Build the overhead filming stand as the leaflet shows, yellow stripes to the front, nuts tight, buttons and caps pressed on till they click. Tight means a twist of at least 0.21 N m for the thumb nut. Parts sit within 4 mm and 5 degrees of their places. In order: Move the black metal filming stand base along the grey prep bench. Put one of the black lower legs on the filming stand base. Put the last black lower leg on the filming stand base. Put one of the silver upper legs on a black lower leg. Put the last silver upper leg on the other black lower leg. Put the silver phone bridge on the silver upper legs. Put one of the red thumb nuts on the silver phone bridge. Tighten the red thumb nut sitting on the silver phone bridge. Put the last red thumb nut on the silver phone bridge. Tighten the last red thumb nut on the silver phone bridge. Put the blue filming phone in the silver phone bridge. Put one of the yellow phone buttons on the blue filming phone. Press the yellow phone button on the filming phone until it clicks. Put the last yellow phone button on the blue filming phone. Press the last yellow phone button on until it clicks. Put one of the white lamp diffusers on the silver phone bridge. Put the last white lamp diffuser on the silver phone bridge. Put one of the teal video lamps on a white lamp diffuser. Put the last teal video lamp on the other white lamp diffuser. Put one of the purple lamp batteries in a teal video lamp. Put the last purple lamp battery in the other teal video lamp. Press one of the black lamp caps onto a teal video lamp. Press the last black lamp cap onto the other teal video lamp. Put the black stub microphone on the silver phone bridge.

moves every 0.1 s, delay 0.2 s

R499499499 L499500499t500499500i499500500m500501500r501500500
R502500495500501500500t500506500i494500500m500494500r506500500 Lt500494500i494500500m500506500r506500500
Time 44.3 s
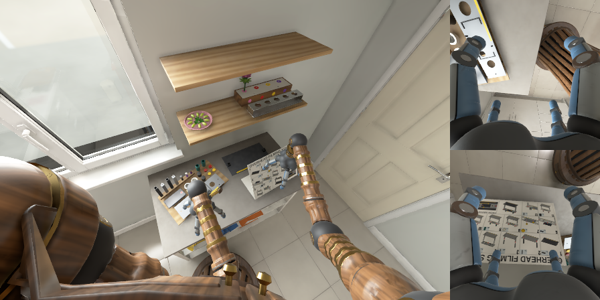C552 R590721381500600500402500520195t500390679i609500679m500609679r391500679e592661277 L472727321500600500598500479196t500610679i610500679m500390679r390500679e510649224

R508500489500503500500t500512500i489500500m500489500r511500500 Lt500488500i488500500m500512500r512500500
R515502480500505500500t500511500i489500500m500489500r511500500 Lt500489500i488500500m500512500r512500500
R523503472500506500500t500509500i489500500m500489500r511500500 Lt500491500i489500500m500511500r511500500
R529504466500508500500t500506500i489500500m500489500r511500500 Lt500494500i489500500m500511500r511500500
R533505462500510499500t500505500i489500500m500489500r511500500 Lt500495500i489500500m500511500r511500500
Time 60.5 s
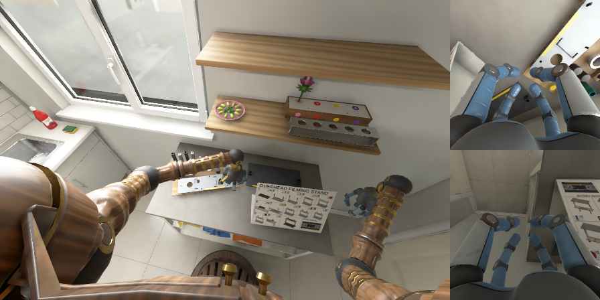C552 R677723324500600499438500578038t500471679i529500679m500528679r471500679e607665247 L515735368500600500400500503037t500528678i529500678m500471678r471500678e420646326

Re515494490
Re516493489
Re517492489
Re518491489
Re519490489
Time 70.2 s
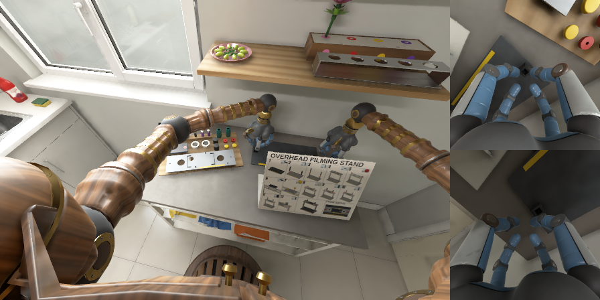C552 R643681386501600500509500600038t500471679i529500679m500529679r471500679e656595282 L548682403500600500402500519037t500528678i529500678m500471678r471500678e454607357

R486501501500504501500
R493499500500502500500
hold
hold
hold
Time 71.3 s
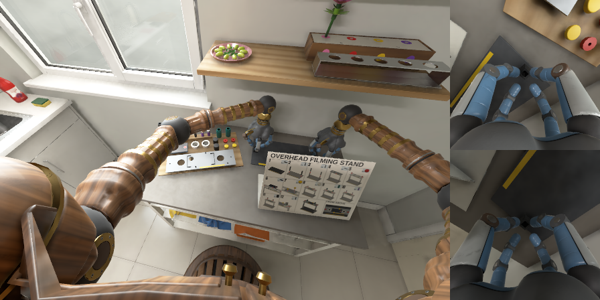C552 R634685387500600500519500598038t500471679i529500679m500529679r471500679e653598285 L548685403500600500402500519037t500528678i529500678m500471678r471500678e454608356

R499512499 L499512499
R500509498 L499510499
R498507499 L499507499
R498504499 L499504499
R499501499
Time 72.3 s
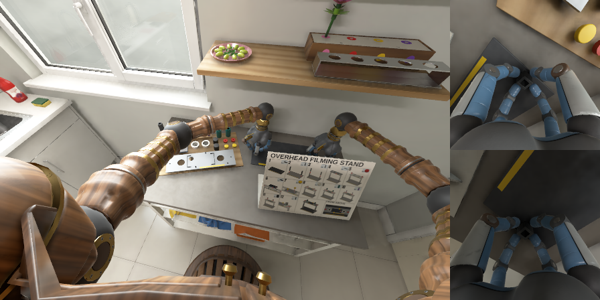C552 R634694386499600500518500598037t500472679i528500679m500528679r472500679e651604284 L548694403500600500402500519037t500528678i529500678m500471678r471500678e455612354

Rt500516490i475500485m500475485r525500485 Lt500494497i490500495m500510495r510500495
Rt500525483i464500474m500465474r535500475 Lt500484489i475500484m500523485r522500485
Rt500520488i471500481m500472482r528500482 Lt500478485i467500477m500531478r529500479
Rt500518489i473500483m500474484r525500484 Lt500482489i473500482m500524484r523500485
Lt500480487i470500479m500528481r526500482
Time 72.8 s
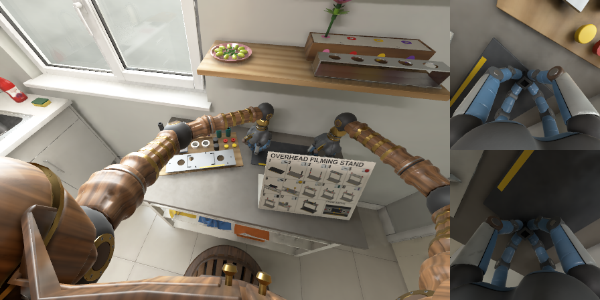C552 R634694386499600500518500598019t500480677i520500677m500519677r481500677e651604284 L548694403500600500402500519020t500520678i521500678m500480677r482500677e455613354

Lt500478485i466501476m500531478r529500479
Lt500478486i467501477m500530479r528500480
Lt500478485i466501476m501531478r529500479
Lt500475483i463501472m501534474r532500476
hold
L499497499
R499496499 Lm501534475
hold
R499495499t500520488i471499481m500472482r527500483 Lt500478485i466501476m501531478r529500480
Rt500522486i467499478m500469479r530500480 Lt500475483i463501472m501534475r532500477
Rt500525483i464499474m500465475r534500476
Rt500526482i462500472m500464473r535500474
R499494499m500464474 L499495499
R499491499t500526483 L499493499
R499486499e500492506 L499488499
R499480499 L499482499
R499476498m500463473r536500473 L498476498i463500473m500535474r534500475
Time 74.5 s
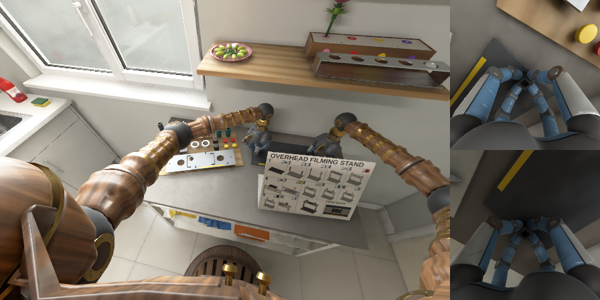C552 R633694386499600500518500598019t500480677i520500677m500519677r481500677e651604283 L547694403500600500402500519019t500520677i521500677m500481677r482500676e455613353

R498469498 L497474498
R498469498 L497469498e504486506
R498474498 L498471499e505486506
R499480498 L499478499e506490504
R499483499 L499485498e506494502
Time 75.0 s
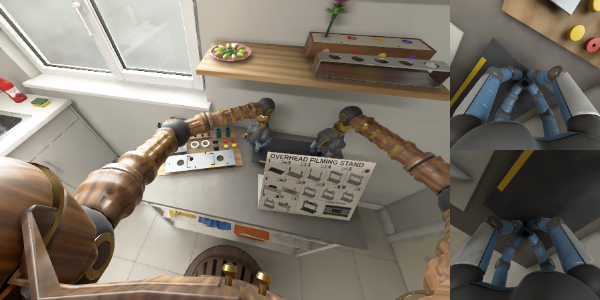C552 R633683386500600501518499598019t500480677i520500677m500519677r481500677e654598282 L547684402500600500402500519019t500520677i521500677m500481677r482500676e452608355

R499486499 L499486499e506494502
Le506495502
hold
hold
hold
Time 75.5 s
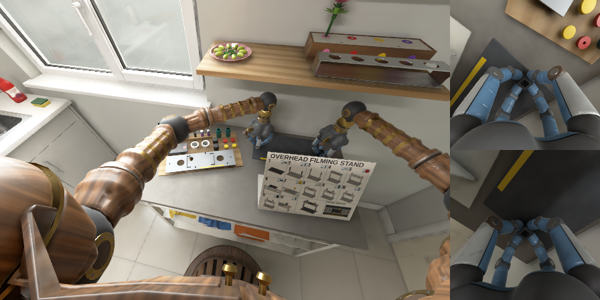C552 R633679386499600500518500598019t500480677i520500677m500519677r481500677e654596282 L547680402500600500402500519019t500520677i521500677m500481677r482500676e452607356

hold
L498493498
R498494497 L498492498
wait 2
L498493498
hold
R497492499 L497493498
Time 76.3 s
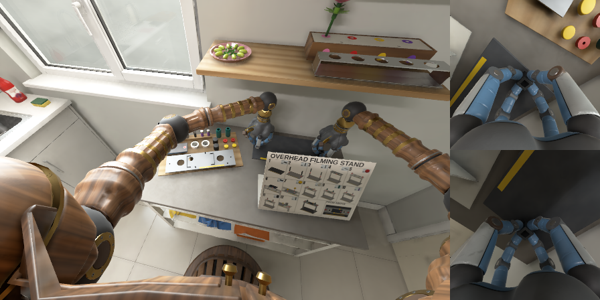C552 R633680385499600500518500598019t500480677i520500677m500519677r481500677e654596282 L547680402500600500402500519019t500520677i521500677m500481677r482500676e452607356

R494490498 L494490498
R490487498 L490487498
R485484498 L485484498
R480481499e495494512 L480482499
R475479499e494493514 L475480499
R471479498e494494513 L471479499
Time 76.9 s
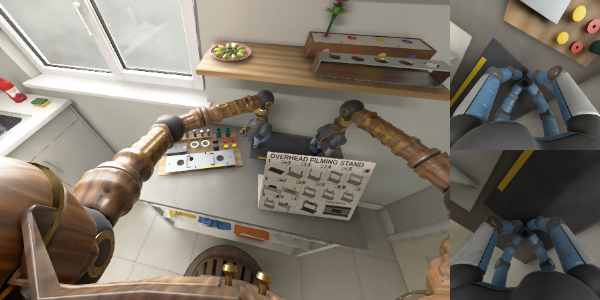C552 R627676385499600500518500598019t500480677i520500677m500519677r481500677e654596283 L542676402500600500402500519019t500520677i521500677m500481677r482500676e446607356

R466481497e493496514 L466481498
R461482497e490497517 L461483497e470499499
R457486497e488499519 L457487497e467499497
R455490497e486501520 L455490497e466500495
R454492497e484503521 L453493497e466502493
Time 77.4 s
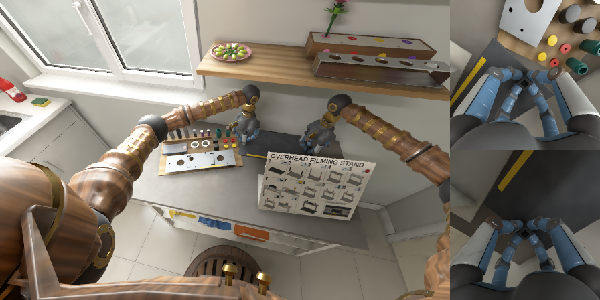C552 R612670385500600501518500598019t500480677i520500677m500519677r481500677e652594286 L526670402500600501402500519019t500520677i521500677m500481677r482500676e433607356

R453493497e483503522 L452493496e465502491
R452493496e482502522 L452493496e465502489
R452493496e480502523 L452493496e466501488
R452493496e479502524 L452494496e467500487
R452493496e477502524 L452494497e468500486
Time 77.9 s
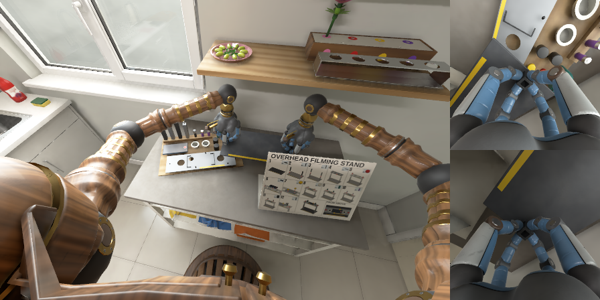C552 R584670384500600500518500598019t500480677i520500677m500519677r481500677e645596297 L498670401501600501402500519019t500520677i521500677m500481677r482500676e407610348

R452493496e476502524 L452493497e469499485
R453493496e475502524 L452493496e469498484
R454494495500500500500e474502523 L454494495e471498484
R455493494e474502522 L455493494e472498483
R457493490e476502519 L457492491e473498481
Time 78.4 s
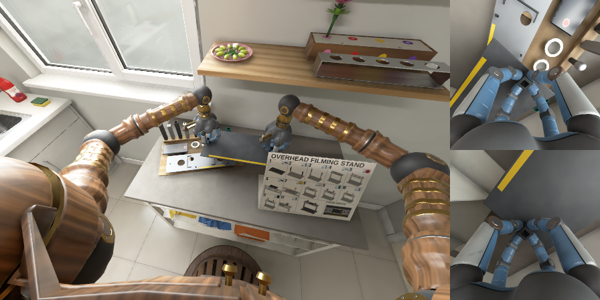C552 R561670383500600500518500598019t500480677i520500677m500519677r481500677e636598306 L475670400501600500402501519019t500520677i521500677m500481677r482500676e392611339

R459493486e477502516 L458493487e473498480
R460494482e479503515 L460493482e473499477
R461494479e479503513 L461493479e474500476
R463493477e481503512 L463492477e475500474
R466493475e482503510 L466493475e477499474
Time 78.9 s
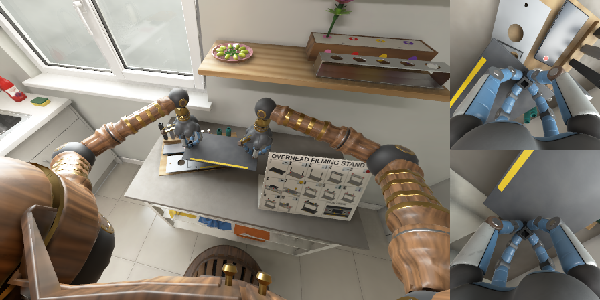C552 R536670376500600500519500598019t500480677i520500677m500519677r481500677e623601316 L450670392501600500402501519019t500520677i521500677m500481677r482500676e372612322

R471494470e486505507 L471493471e478500473
R476494466e490506503 L476493467e480501472
R483493462e495506500 L482493462e478491475
R488493459e498506498 L487493458e476482477
R490495455e500507497 L490493455e479488474
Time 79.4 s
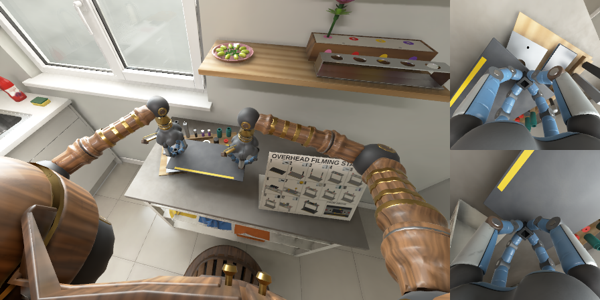C552 R521670360500600501519499598019t500480677i520500677m500519677r481500677e618604318 L435670377501600501402500519019t500520677i521500677m500481677r482500676e359612305

R491495454e500507496 L491494455e484497471
R496497457e502508495 L495497457e489502473
R501500459e505509492 L501500459e493505477
R509505462e510510488 L509504462e495501486
R514508464e515509484 L515507464e493490497
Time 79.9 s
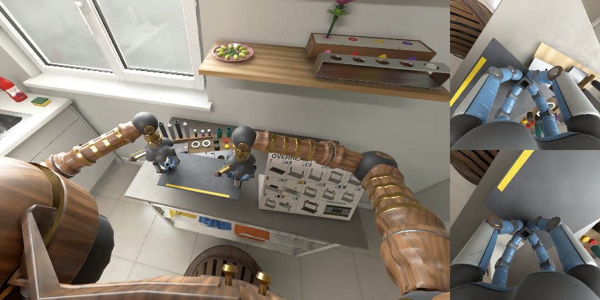C552 R517671340500600501518499598019t500480677i520500677m500519677r481500677e619608316 L431671356501600501402500519019t500519677i521500677m500481677r482500676e351610291

R518511467e517509482 L518511467e497493501
R518513470e517508481 L518512470e502505499
R515514476e514507484 L515513476e505511497
R511513482e510506488 L511513482e504511498
R506511489e505504493 L506511489e504508499
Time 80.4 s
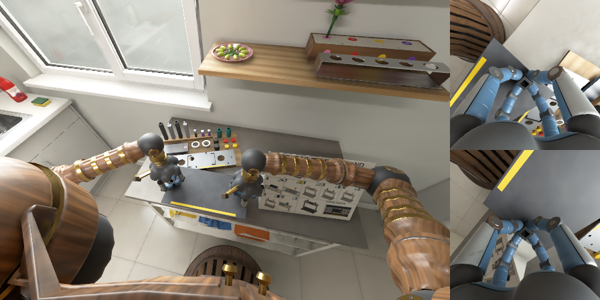C552 R525681322500600501518499598019t500480677i520500677m500519677r481500677e628616304 L439681338500600501402500519019t500519677i521500677m500481677r482500676e349612285

R504509494e502503495 L503509493e503505500
R502506496e501502497 L502505496e502503501
R502502497e500501499 L502502497e502503502
R501497498e500499501 Le501501502
R501495498e500498501
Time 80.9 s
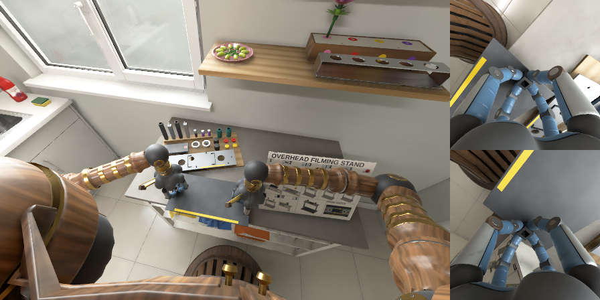C552 R527688319500600500518500598019t500480677i520500677m500519677r481500677e630618301 L441688335500600500402500519019t500520677i521500677m500481677r482500676e351615283

Re500498502
hold
hold
hold
R502494499 L502494498
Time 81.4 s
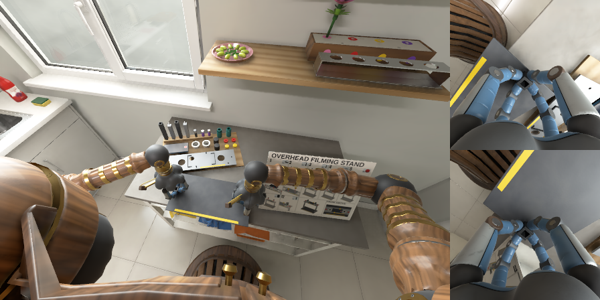C552 R527688319500600500518500598019t500480677i520500677m500519677r481500677e630618301 L441688335500600500402500519019t500520677i521500677m500481677r482500676e351616283

R503495499 L503494498
hold
hold
hold
R501498499 L501498499
R501502499 L501501500
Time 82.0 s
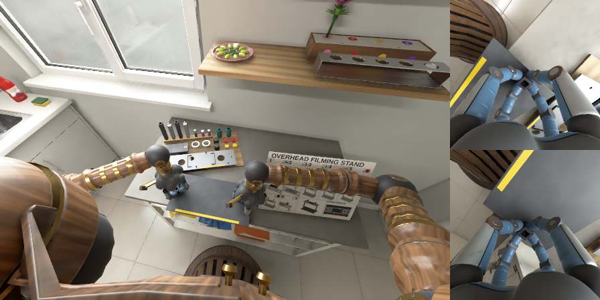C552 R528688319500600500518500598019t500480677i520500677m500519677r481500677e630618301 L442688335500600500402500519019t500520677i521500677m500481677r482500676e351616284

R501503499 L501503500
R501502500e499500500 L501502499
R501501499e499500500 L501501499
R501500498e499500500 L501499498
R501499498e500499501 L501498498
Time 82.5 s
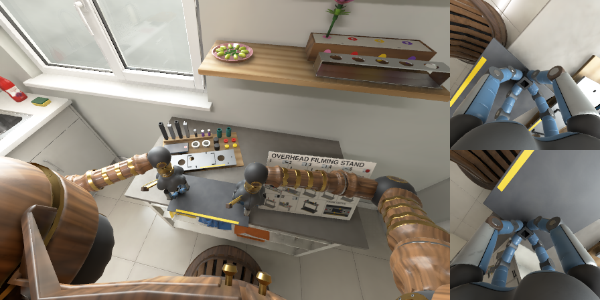C552 R528693319500600500518500598019t500480677i520500677m500519677r481500677e630620299 L442693336500600500402500519019t500520677i521500677m500481677r482500676e352617283

R501498499e500499501 L501497498
Re499499501 L501496499
R501497499 L501497499
R501498499
hold
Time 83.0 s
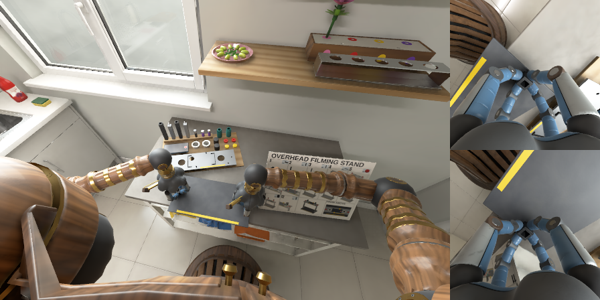C552 R528694319500600500518500598019t500480677i520500677m500519677r481500677e630620299 L442695336500600500402500519019t500520677i521500677m500481677r482500676e352618284

hold
R501494499 L501494499
hold
hold
hold
R501494498 L501493498
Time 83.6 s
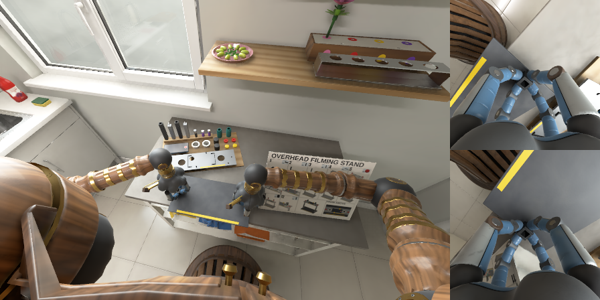C552 R528694319500600500518500598019t500480677i520500677m500519677r481500677e630620299 L442694336500600500402500519019t500520677i521500677m500481677r482500676e352618284

hold
hold
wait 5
R501499498t500521487i469500479m500470479r530500480 L501499498t500480487i470500479m500529480r528500480
Rt500508495i487500493m500488493r512500493 Lt500492496i487500494m500512494r511500494
Rt500499500i501500500m500501500r499500500 Lt500501500i501500500m500499500r499500500
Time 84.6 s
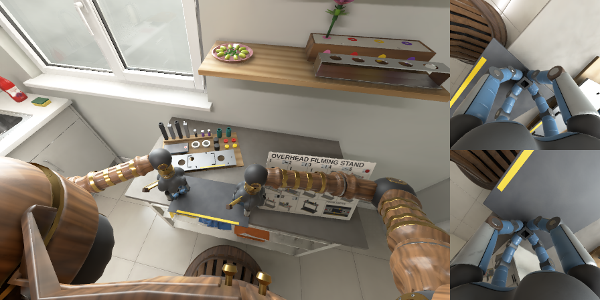C552 R528694319500600500518500598019t500480677i520500677m500519677r481500677e630621299 L442694336500600500402500519019t500520677i521500677m500481677r482500676e352618283

Rt500499500r499500500 Lt500501500m500499500
Rt500498500i501500500m500501500r499500500 Lt500501500i502500500m500498500r499500500
Rt500498499i501500499m500501499r498500499 Lt500501499i502500499m500498499r499500499
Rt500495500i504500500m500504500r495500500 Lt500503499i503500499m500497499r497500499
Rt500495501i506500500m500506500r494500501 Lt500503499i503500500
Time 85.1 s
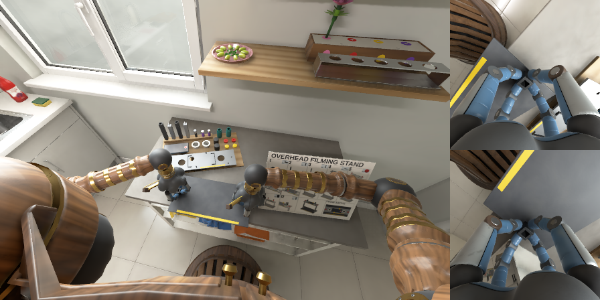C552 R528694320500600500518500598025t500478678i523500678m500522678r479500678e630621300 L442694336500600500402500519025t500522678i523500678m499478678r479500677e352618284

Rt500496501i505500501m500506501 Lt500502500
Rt500498501r497500501 Lt500502501i502500501m500497501r497500501
Rt500498501r498500501 Lt500502502i502500501m500497502r496500502
R500496500 L500496500t500502501i502500501m500497502r496500502
R499491500 L500492500t500502501i502500501m501497502
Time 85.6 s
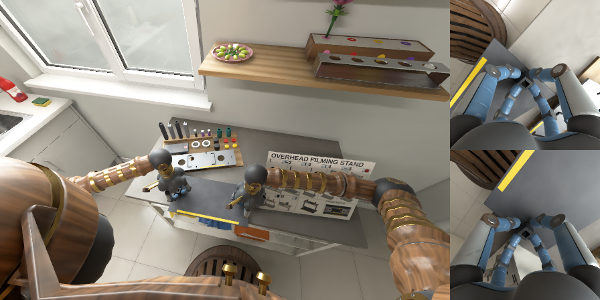C552 R528694320500600500518500598037t500472679i528500678m500529678r472500678e630621300 L442694336500600500402500519033t500527678i527500678m499474677r475500677e352618284

R499481500 L500483499r498500501
R499471500 L501473499m500499500
R499459502e499485513 L504463502
R498451503e497480517 L509457505
R497447504e494478519 L515457510e505481537
